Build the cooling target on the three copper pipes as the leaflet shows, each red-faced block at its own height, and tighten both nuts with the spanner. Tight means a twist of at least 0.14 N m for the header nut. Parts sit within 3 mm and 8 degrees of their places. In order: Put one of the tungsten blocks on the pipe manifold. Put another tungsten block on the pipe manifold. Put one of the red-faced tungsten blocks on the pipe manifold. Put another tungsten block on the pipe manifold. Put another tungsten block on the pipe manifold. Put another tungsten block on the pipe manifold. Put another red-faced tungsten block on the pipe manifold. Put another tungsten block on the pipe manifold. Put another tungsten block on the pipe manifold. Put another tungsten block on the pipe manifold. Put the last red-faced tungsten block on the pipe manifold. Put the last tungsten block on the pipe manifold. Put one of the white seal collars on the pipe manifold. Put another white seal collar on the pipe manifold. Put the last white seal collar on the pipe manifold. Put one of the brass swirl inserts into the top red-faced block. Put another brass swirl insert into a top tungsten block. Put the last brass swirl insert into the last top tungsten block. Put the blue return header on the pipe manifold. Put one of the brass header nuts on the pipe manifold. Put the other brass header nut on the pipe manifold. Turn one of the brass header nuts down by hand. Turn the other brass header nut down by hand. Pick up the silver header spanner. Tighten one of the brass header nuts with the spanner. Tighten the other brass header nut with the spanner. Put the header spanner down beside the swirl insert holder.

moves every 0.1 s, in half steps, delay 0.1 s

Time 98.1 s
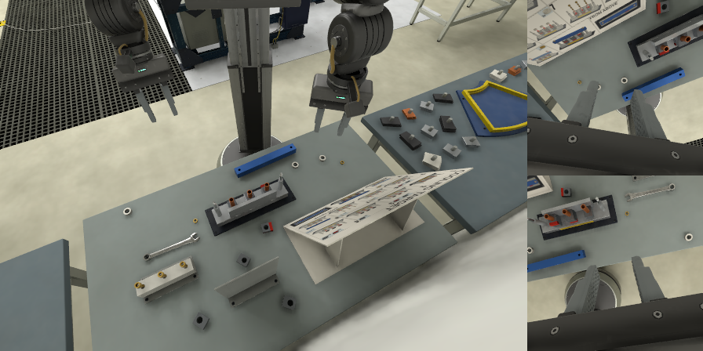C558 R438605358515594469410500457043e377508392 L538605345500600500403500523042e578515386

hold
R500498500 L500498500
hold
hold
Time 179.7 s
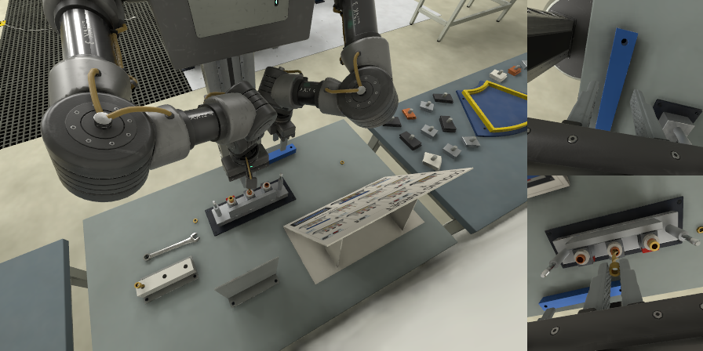C558 R488650335500600500410500457013e453556292 L513668387500600500546500411042e552581343

R500512500
R500512500
R501510502
R501512502
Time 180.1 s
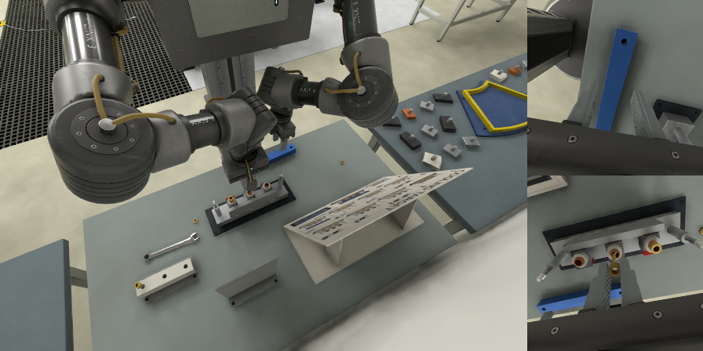C558 R488652335500600500410500457013e453557293 L513668387500600500546500411042e552581343

R500512500
R498512501
R498512501
R500512500
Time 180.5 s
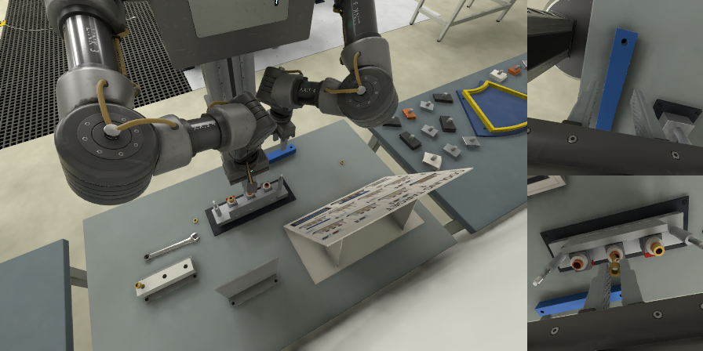C558 R488654335500600500410500457013e452559293 L513668387500600500546500411042e552581343

R500512500
R500512500
R500512500
R500510500
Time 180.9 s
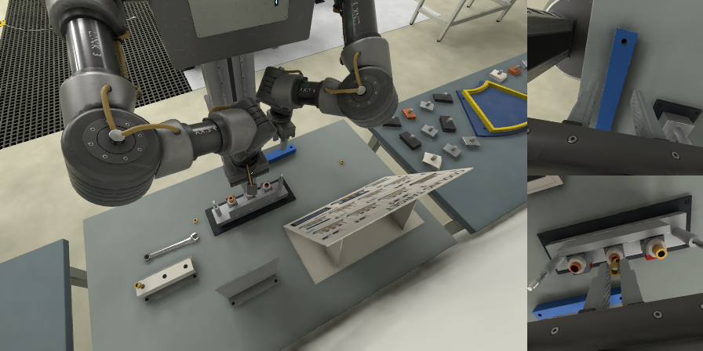C558 R488657335500600500410500457013e452561293 L513668387500600500546500411042e552581343

R500510500
R500512500
R500512500
R500512500
